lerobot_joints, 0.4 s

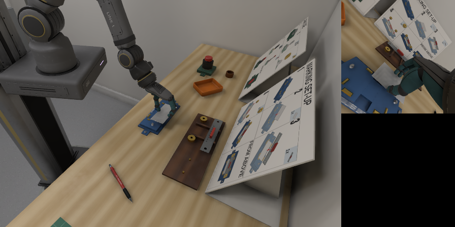R joints -2 30 -16 129 8 -19 8, 469 -108 59, 7 -3 -100, 90 -43 8, 34, tips 12 14 104, 18 60 105, 4 61 105. Torso joints 581. Camera 512 -654 539, -3 74 -67, 100 8 4
{"j1.pos": -1.8, "j2.pos": 30.1, "j3.pos": -15.6, "j4.pos": 129.3, "j5.pos": 8.3, "j6.pos": -18.9, "j7.pos": 7.7, "grip.pos": 43, "thumb_x.pos": 12.1, "thumb_y.pos": 13.5, "thumb_z.pos": 104.5, "index_x.pos": 18.0, "index_y.pos": 59.5, "index_z.pos": 105.0, "middle_x.pos": 3.5, "middle_y.pos": 61.3, "middle_z.pos": 105.1, "t1.pos": 581.0}

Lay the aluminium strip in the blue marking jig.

{"j1.pos": -6.4, "j2.pos": 30.8, "j3.pos": -15.9, "j4.pos": 130.3, "j5.pos": 11.7, "j6.pos": -16.5, "j7.pos": 6.5, "grip.pos": 24, "thumb_x.pos": 13.5, "thumb_y.pos": 27.1, "thumb_z.pos": 102.3, "index_x.pos": 17.7, "index_y.pos": 51.8, "index_z.pos": 103.1, "middle_x.pos": 3.5, "middle_y.pos": 57.3, "middle_z.pos": 104.1, "t1.pos": 581.0}
